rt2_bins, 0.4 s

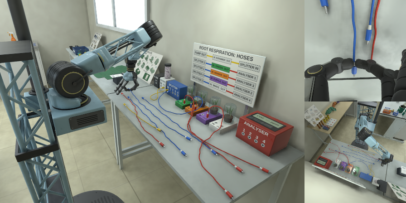R 577 553 41, -4 9 -100, -100 6 5, 1, tips 0 -15 158, 30 116 164, 0 9 160, -30 115 165. Base. Camera -23 -839 659, 46 78 -43, 86 -51 0

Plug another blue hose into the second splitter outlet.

0 171 72 158 135 133 43 255 128 128 128 128 128 128 128 128 128 128 128 128 128 128 128
